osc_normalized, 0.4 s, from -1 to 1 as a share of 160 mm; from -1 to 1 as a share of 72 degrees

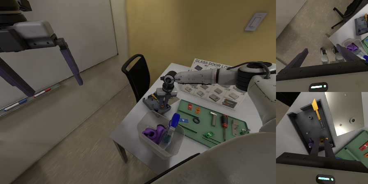R 484 -377 41, 1 0 -100, -32 -95 0, 20. L 465 121 407, 0 0 -100, 0 -100 0, 128. Base. Head -23 43. Camera 147 -32 597, 67 -29 -68, -39 -92 0

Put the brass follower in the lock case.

[0.018, -0.003, 0.002, 0.005, -0.007, 0.000, 0.83, 0.000, 0.000, 0.000, 0.000, 0.000, 0.000, -1.00, 0.000, 0.000, 0.000, 0.000, 0.000]
